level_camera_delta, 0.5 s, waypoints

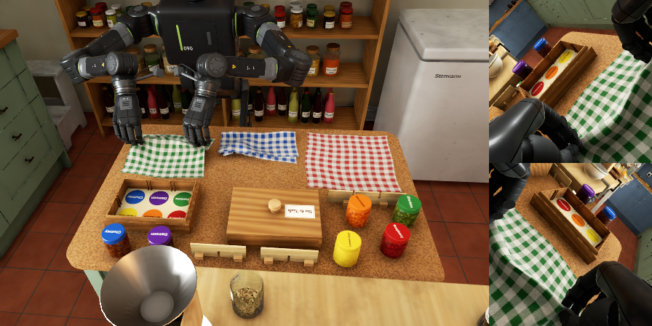R -342 679 902, -1 100 1, 13 1 -99, 0, tips 16 44 122, 20 59 125, 5 57 125, -12 53 122, -27 55 109. L -164 674 879, 0 100 0, 40 0 92, 0, tips 16 -49 119, 22 -53 125, 4 -52 124, -13 -48 122, -28 -50 109. Base. Camera 1590, -2 66 75, 100 3 0

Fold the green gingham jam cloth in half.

R499473491500498500500t503522489i500483494m500493497r500499500l500500500 L500479493500497500501t502485492i498515493m501506497r500500500l500500500 B500500500
